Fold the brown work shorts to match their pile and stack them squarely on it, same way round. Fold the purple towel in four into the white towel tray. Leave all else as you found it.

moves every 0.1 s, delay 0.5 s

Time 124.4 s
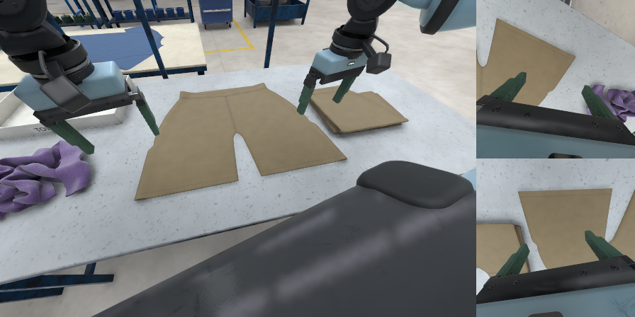C554 R554567343500600501409500460110e615500297 L442560305500600500409501459110e391518250 E476554

hold
E509499
E533497
E567495
E600492
E624490
E633489
E627490
E605491
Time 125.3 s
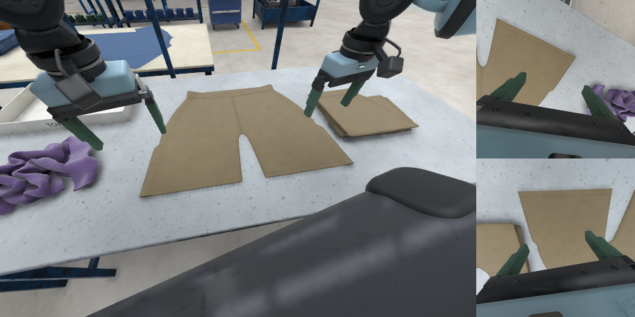C554 R561567339500600500406500466110e619500288 L447560309500600500406501465110e392518257 E480554

E571494
hold
hold
hold
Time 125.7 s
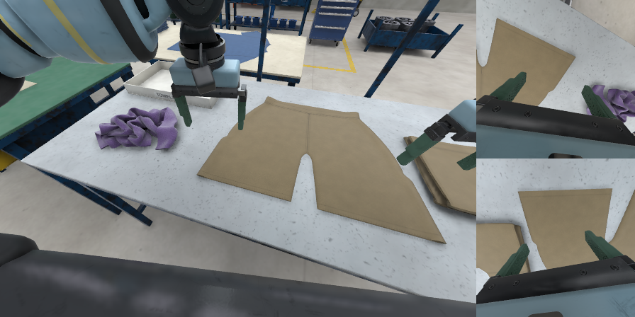C551 R606568294500600500402500517110e631501221 L492561325501600500401501516110e418519307 E510551

hold
hold
hold
hold
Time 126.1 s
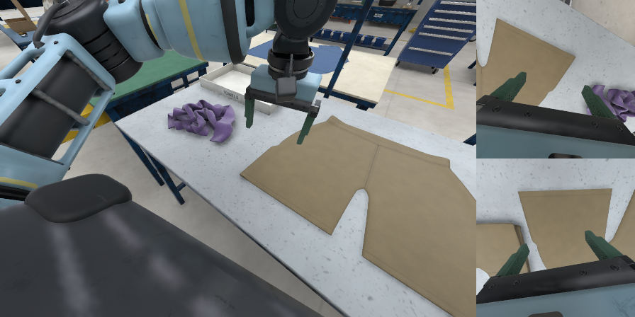C550 R619568259500600500411500546110e621501182 L520561322501600500411501545110e445519328 E527550

E492500
E473499
E444499
E412498
E383497
E361497
E347496
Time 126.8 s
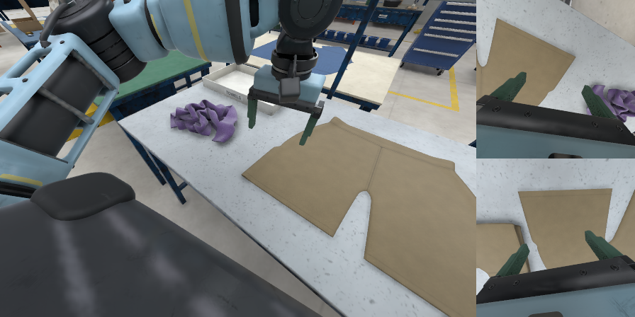C550 R619568258500600500411500547110e621501181 L521561322501600500411501546110e445519328 E528550

E342496
E347496
E362497
E385497
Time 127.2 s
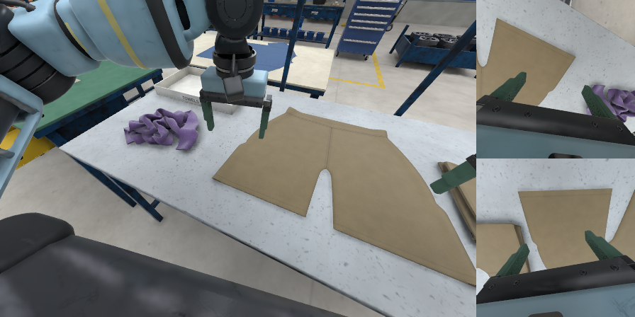C549 R605568294500600500401500517110e631502222 L491561324501600500401501515110e418520306 E509550

E415498
E449499
hold
hold
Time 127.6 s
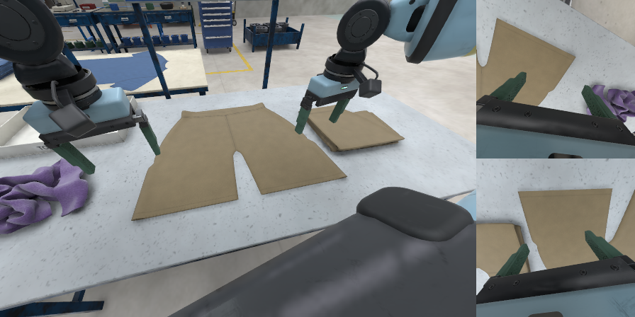C548 R544569346500600500412500452110e609502305 L436561299500600500413501451110e390520239 E471549

hold
hold
hold
hold
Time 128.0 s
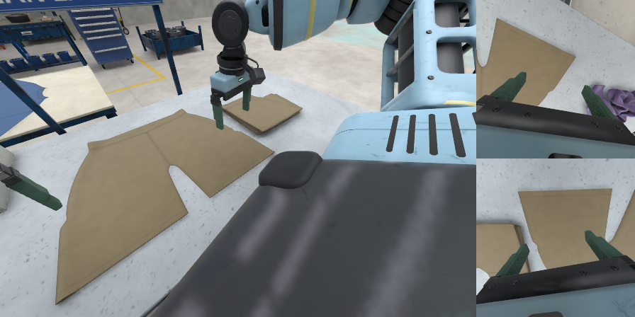C548 R493569354500600501440500420110e569502343 L414562267500600501441501419110e396520193 E447548

hold
B508500494
B521500484
B537501472
B549501464
B555500460
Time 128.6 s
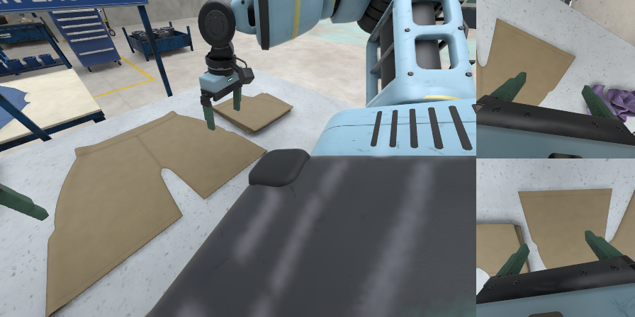C548 R489569354500600500442500418110e566502346 L413562264500600501443501418110e398520190 E445548

B554500459
B549500463
B538500471
B523500482
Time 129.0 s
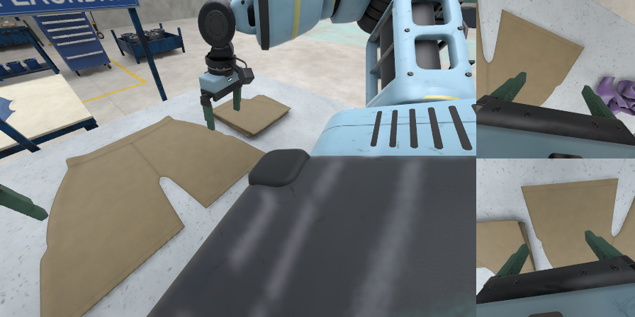C548 R489569354500600501442500418110e566502345 L413561264500600501443501418110e400520187 E445548

hold
hold
hold
hold
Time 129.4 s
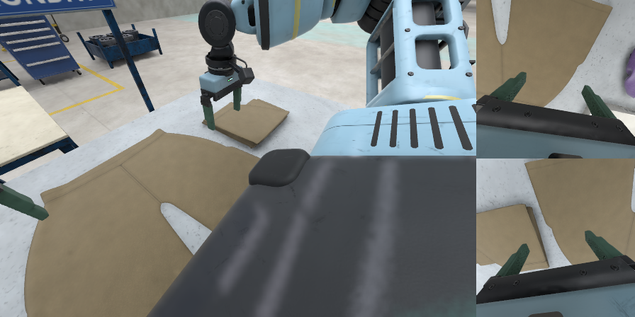C548 R489569354500600500442500418110e567502344 L413562264500600500443501418110e400520187 E445548

hold
hold
hold
hold
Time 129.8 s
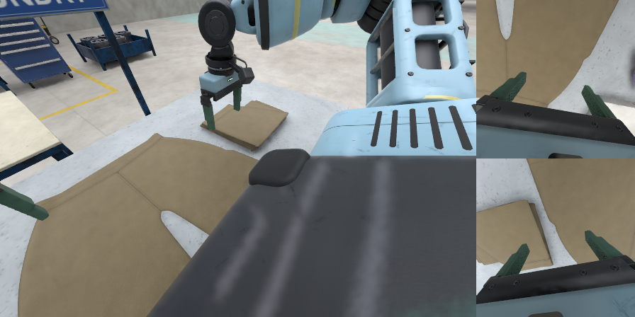C548 R489569354500600500442500418110e565502346 L413561264500600501443501418110e397520190 E445548

E511501
E536505
E570510
E602515
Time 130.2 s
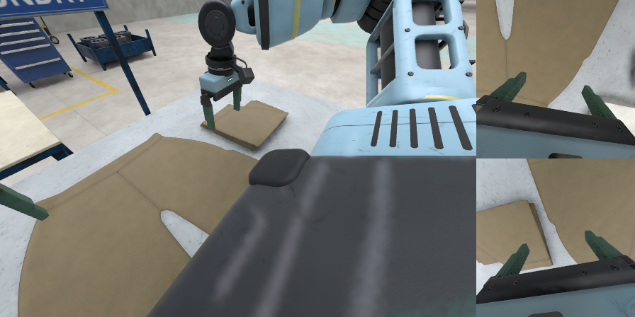C548 R489569354500600500442500418110e566502346 L413562264500600501443501418110e398520190 E445548

E622518
E626519
E613517
E585513
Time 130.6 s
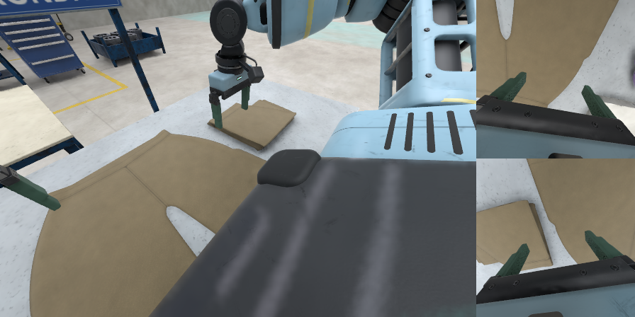C549 R499569354500600500436500423110e575502340 L416561271500600501437501422110e395520198 E450549

hold
hold
hold
hold
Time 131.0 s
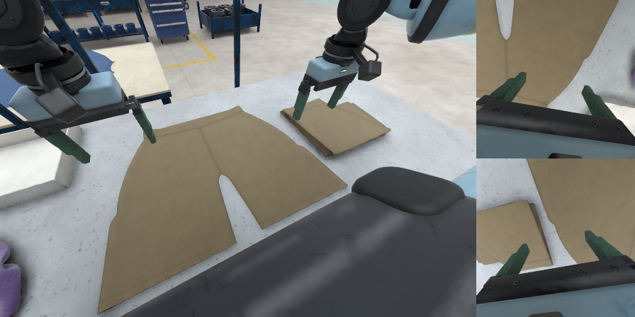C553 R558567340500600500407500464110e618500291 L445560308500600500407501463110e391519254 E479553

hold
hold
hold
L498504494499500500497
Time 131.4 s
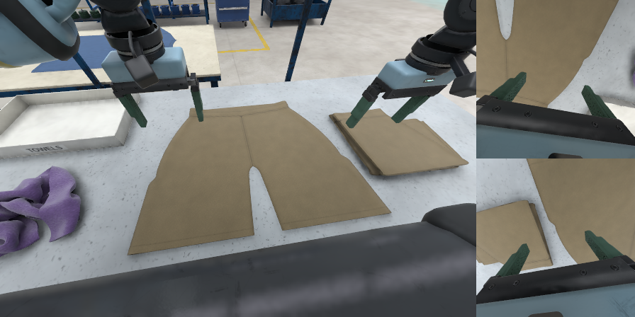C555 R581567325500600500401500486110e628500264 L464560318501600500401501484110e399518279 E492555

L496508487497500500492
L494512480496500499500
L493514475495500499494
L492516474495500499500
L492516474495501500495
L492516473494501500500
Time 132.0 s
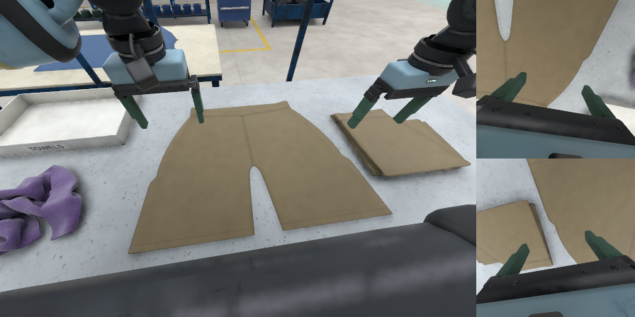C555 R581567324500600500401500486110e628500263 L463561317500600499401500485103e399518279 E492555

L493515473494500499495
L493515474495500499500e487506491
L492516474495500499494
L492515474495500499500
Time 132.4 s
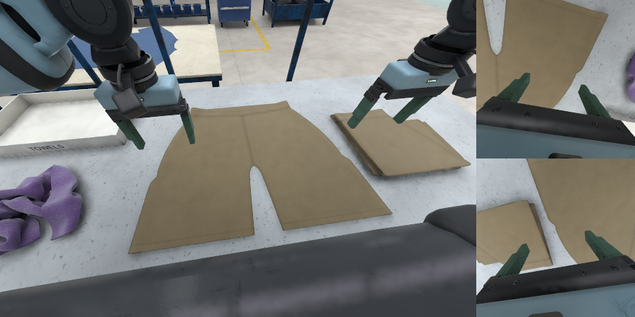C555 R581567324500600500401500486110e628500263 L460567306502600493401501485091e393522276 E492555

L492516473494500500495
L492516474494501500500
L492516474495501499495
L492515473495500499500
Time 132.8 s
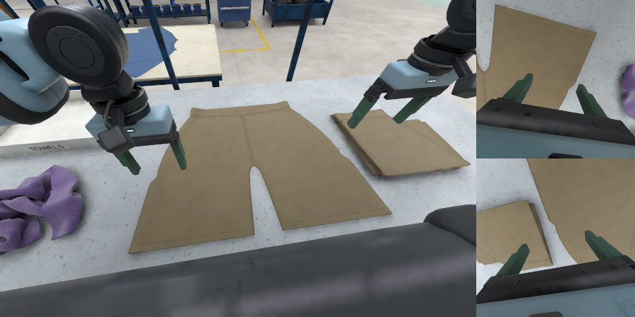C555 R581567325500600500401500486110e628500263 L457574295503599485401500486080e387526273 E492555

L493515473494500499494
L493516474494500499500
L493515475495500500500
L494512480496500500500e491505491
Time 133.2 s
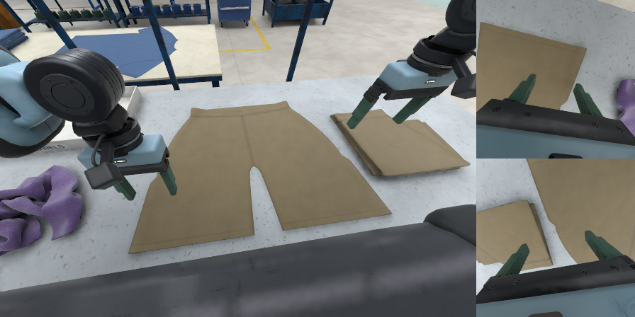C555 R581567325500600500401500486110e628500263 L454581283503597477401500486070e381531269 E492555

L496508486e495503494
L498503493499500500500e498501497
L500501498499500500497
L500501500499500500497
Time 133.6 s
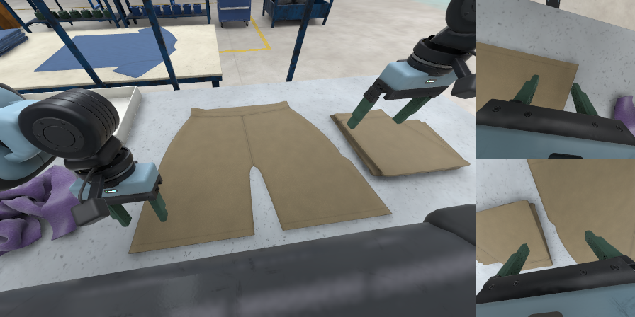C555 R581567325500600500401500486110e628500263 L451588272505595469401500486064e376536264 E492555

hold
hold
hold
hold
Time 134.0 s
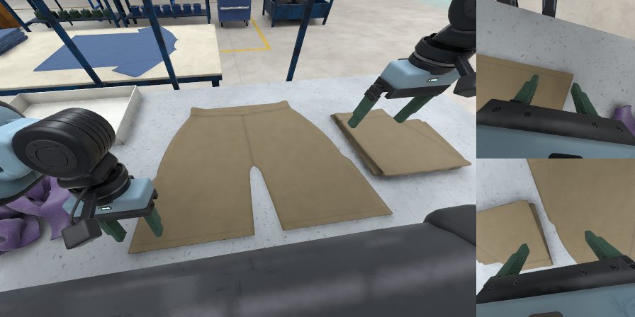C555 R581566324500600501401500486110e628500263 L449591267505594467401500486064e374537261 E492555

R502500501
R504499502501501501500
R507498503502502502500
R510498504503503502500
R513498505503504503500e508505490
R515498506503505504500e509507489
R517498506504505504500e511510488
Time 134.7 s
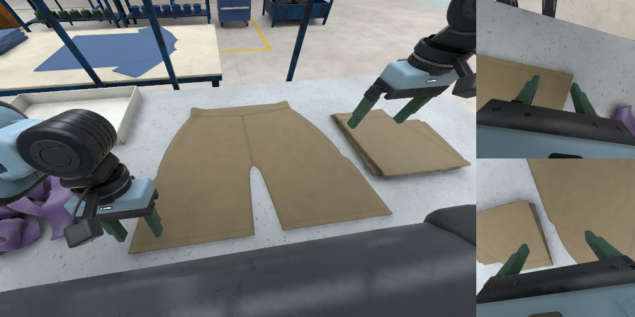C555 R582567325500600500401500486110e628500263 L449591267505594466401500486061e374537261 E492555

R520499507505506505500e513513486
R521500508505506506500e513516486
R522502508505506507500e513519486 L500500500
R523503508506507507500e514522485
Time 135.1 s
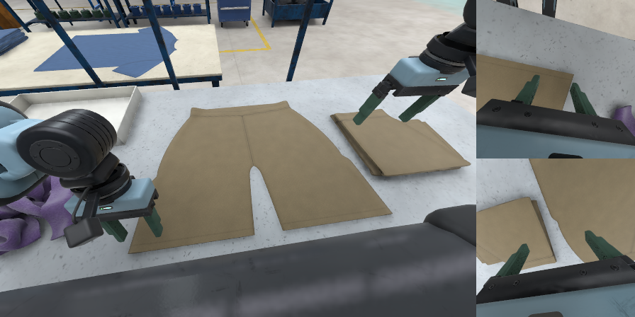C555 R586566326497600504401497490110e631502260 L449591267505594466401500486061e374537261 E492555

R523505508506507508500e514526485
R522508510506506509500e512528488
R519512510506506509500e511532489
R516514511506506509500e509534493
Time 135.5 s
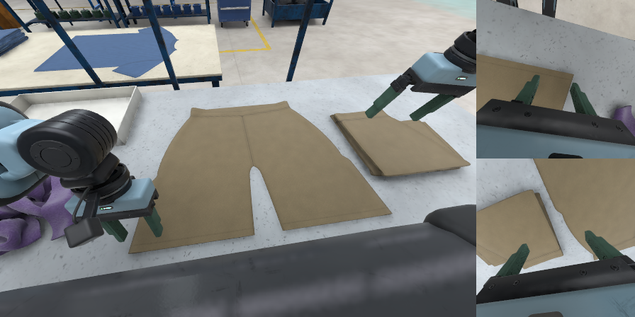C555 R594565329490599512401490498110e636508254 L449591267505594466401500486061e374538261 E492555

R512517513505505510500e507538496
R507519515505503511500e504539501
R501522517506502511500e501542503
R494523520506502510500e498543507
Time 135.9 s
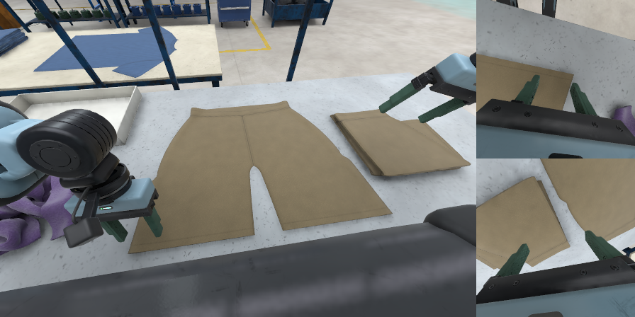C555 R605567333479595522403477507110e642519248 L449591267505594466401500486061e374537261 E492555

R486524523505500510500e494542513
R476521526505498510500e489541521
R468520528506497509500e486537523
R459518530506495509500e482534528
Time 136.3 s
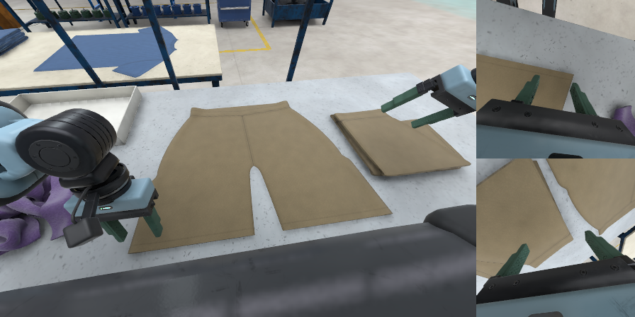C555 R610575338467589531408462511110e645535246 L449591267505594466401500486061e374537261 E492555

R449518532506493508500e476534534
R440520533505491508500e471531538
R430520533504489508500e467526541
R420517532505488507500e462523543
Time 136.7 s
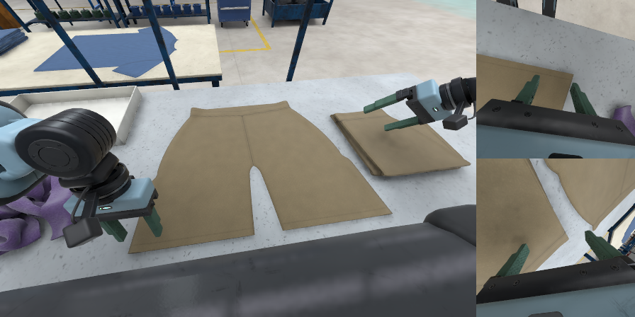C555 R605585348454580538415448508110e643554252 L449591267505594466401500486061e374537261 E492555

R413513529505486506500e457518544
R408509524503486506500e453511544
R407507517500487505500e451505542
R409508509497489502500e449499539
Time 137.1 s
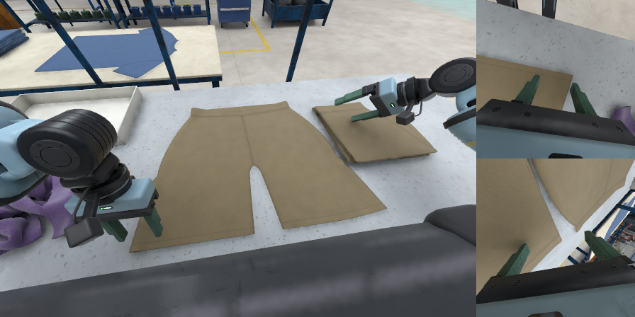C555 R587587362444572542420441494109e634565267 L449591267505594466401500486061e374538262 E492555

R413511501493492499500e449494534
R419514495491494497500e449490530
R425516491491495495500e450488525
R431516489492496492500e449485521
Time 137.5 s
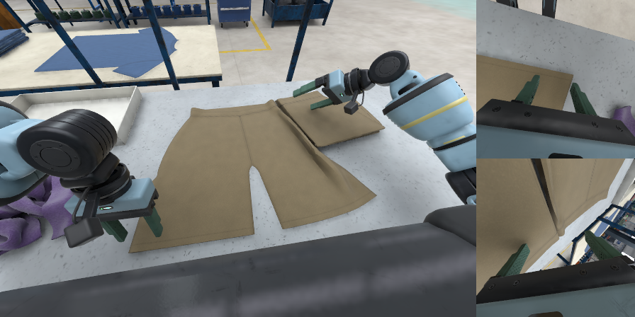C555 R554587374436567537424440475109e617569285 L449591267505594466401500486061e374538261 E492555

R436516488494498491500e451483517
R442514488496499490500e452482513
R450511489497500490500e453482509
R457508490499501490500e457482505
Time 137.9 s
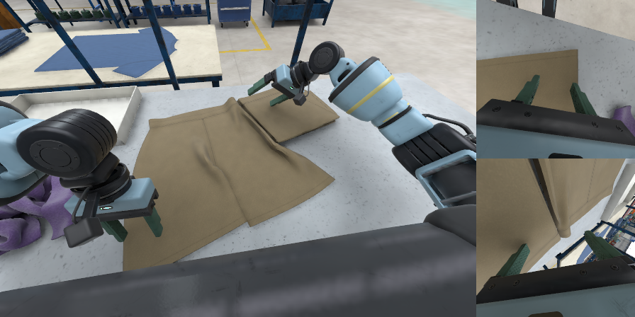C555 R518587377435571526425442469110e596564301 L449591267505594466401500486061e374537261 E492555

R464505491501503490500e462481502
R471502494502504490500e463479500
R477498497504505489500e466478497
R483495499505506490500e470480496
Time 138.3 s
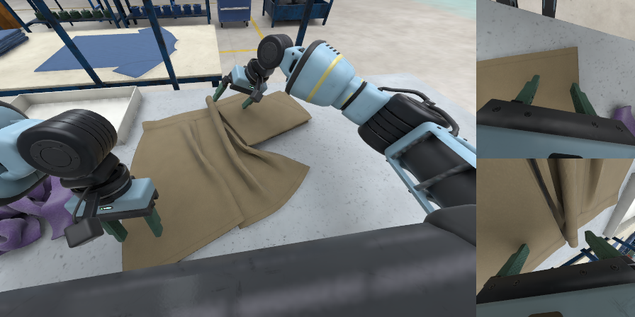C555 R492589373448583520416454469110e575554309 L449591267505594466401500486061e374538261 E492555

R486494500506506491500e473483495
R489492501507506491500e475484494
R490491501507505492500e476486494
R492490502506505493500e478487493
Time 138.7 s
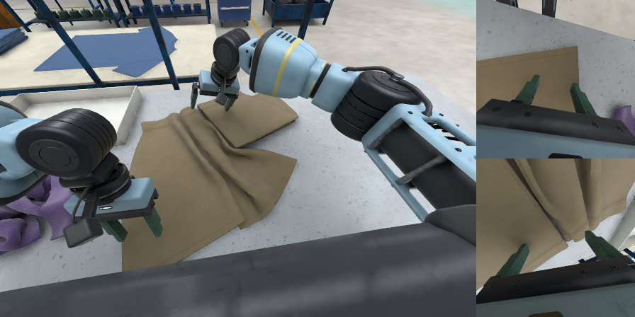C555 R476590370463590523409470472110e556544310 L449591267505594466401500486061e374537261 E492555

R494491502506505495500e483488494
R495492502506504496500e486490495
R496493502505503496500e489492494
R497495501503502497500e489494496
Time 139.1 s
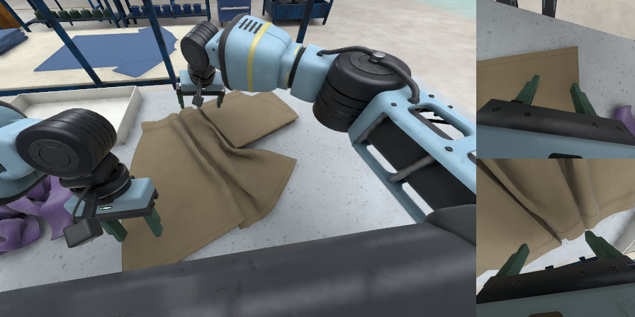C555 R470587370479592533403486478110e544536308 L449591267505594466401500486061e374537261 E492555

R498494502503502498500
hold
R499499500
hold
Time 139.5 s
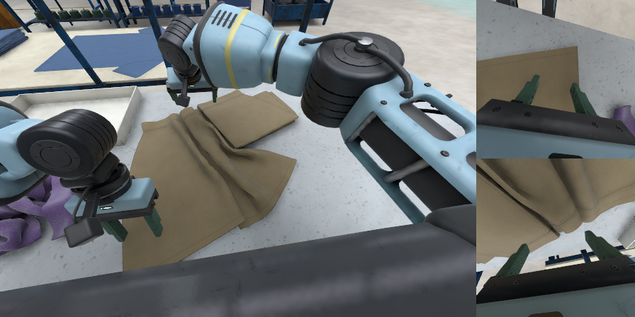C555 R467583371490590543401496484110e536531305 L449591267505594466401500486061e374537261 E492555

hold
hold
R506500500499498500500
R513500499498496500500
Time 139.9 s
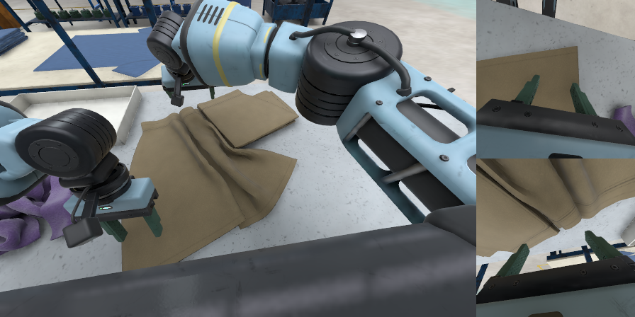C555 R466581372494588547401500487110e533529304 L449591267505594466401500486061e374537261 E492555

R520500499498495499500
R523501499497494499500
R524501499496493499500
R524502499496493499500
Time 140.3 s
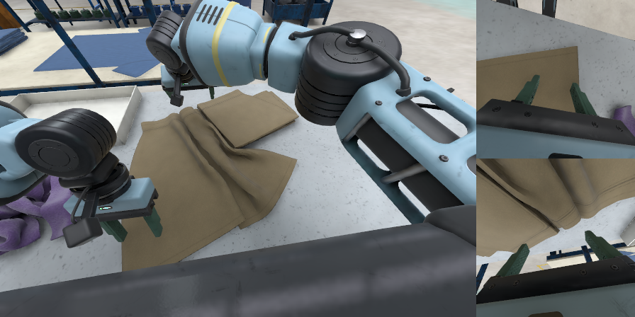C555 R466581372494588547401500487110e533529304 L449591267505594466401500486061e374537261 E492555

R523502499497493499500
R523503500497493499500
R522503500496494499500e522498502
R522504500496494499500
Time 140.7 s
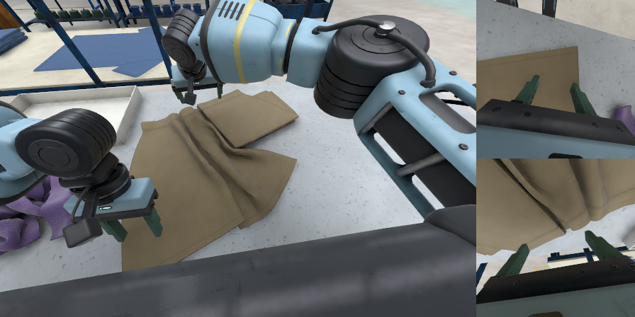C555 R473581371492590543402501479110e542528307 L449591267505594466401500486061e374537261 E492555

R522504500497493499500
R522505500497493499500
R521505500496493499500
R521505501496493498500
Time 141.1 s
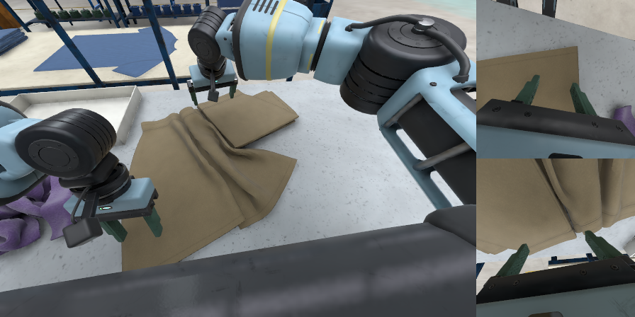C555 R484582371488592537405501469110e554529309 L449591267505594466401500486061e374537261 E492555

R521506501497494498500
R521507501497494499500
R523508502497495499500
R523511502498496499500e516504499
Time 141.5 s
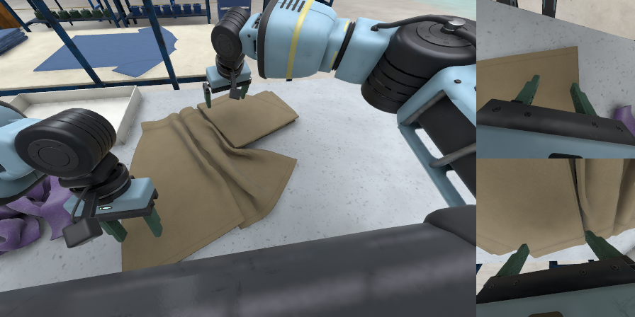C555 R493584370486594532409500460110e563529310 L449591267505594466401500486061e374537261 E492555

R516514501498496499500e511505499
R509516500499497499500e505505500
R504516500
R501511501500499500500
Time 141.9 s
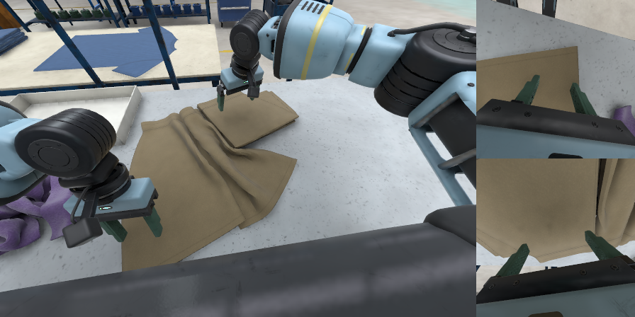C555 R502586371485596525413500451110e570531310 L449591267505594466401500486061e374537261 E492555

R500507500
hold
hold
hold
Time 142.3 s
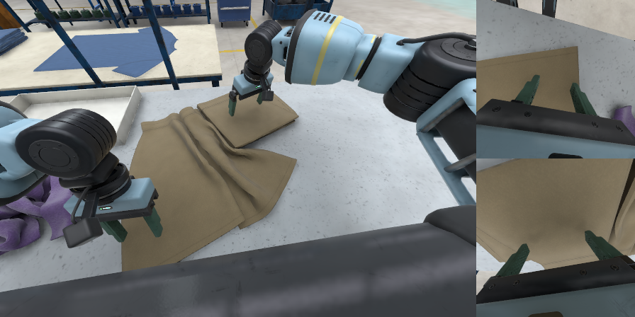C555 R510592371485597522416499446110e575534310 L449591267505594466401500486061e374537261 E492555

hold
R500503500
R499505500
R499507500
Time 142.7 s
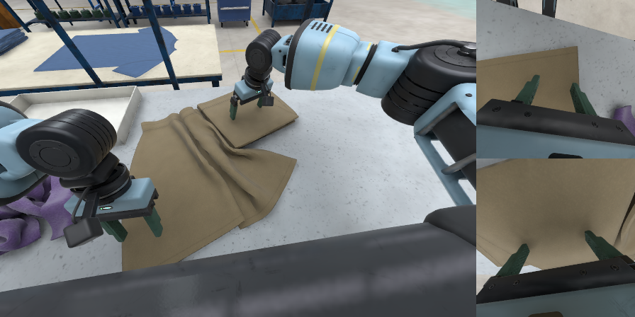C555 R510596371486597522416500445110e575535310 L449591267505594466401500486061e374537261 E492555

R500507500
R500508500
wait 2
R504508500499501500500
R509508499
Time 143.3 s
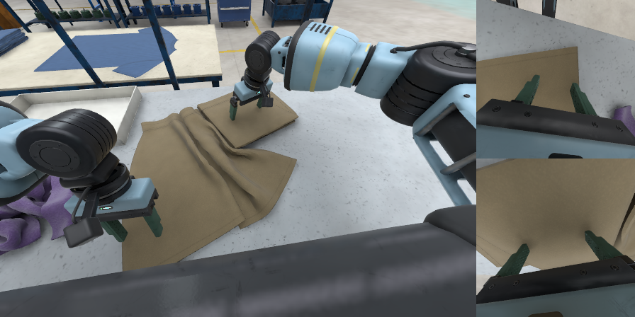C555 R510596371486596522416500445110e575536310 L449591267505594466401500486061e374537261 E492555

R516508498499502500500
R521508498499503500500
R523508498
R522508497498503500500
R522508497
R523508497498503499500
R523508497e515500496
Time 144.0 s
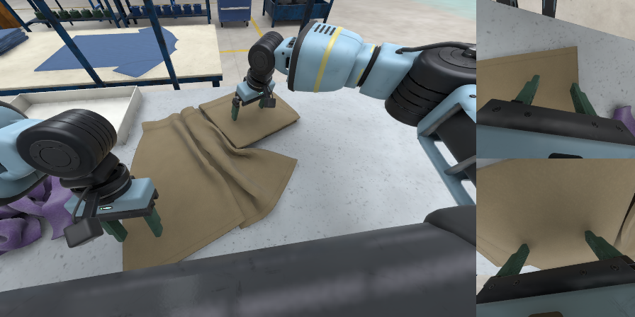C555 R512596371485596523416500446110e579536310 L449591267505594466401500486061e374537261 E492555

R523508498499503500500e515499496
R523508498499503500500
R522508497
R518508497498502499500
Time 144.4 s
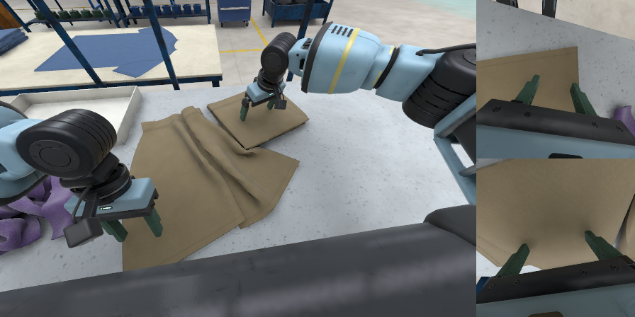C555 R520596369486596523414500448110e586536308 L449591267505594466401500486061e374537261 E492555

R514508498
R510508499
hold
hold
